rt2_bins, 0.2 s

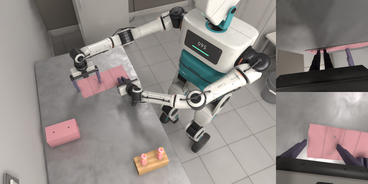R 583 -421 16, -5 1 -100, -97 25 5, 128. L 407 -326 19, -22 -86 -46, 97 -25 0, 14. Base. Camera 883 373 1027, -39 -44 -81, -75 66 0

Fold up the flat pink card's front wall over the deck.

0 123 129 125 128 128 128 0 128 128 128 128 128 128 228 128 128 128
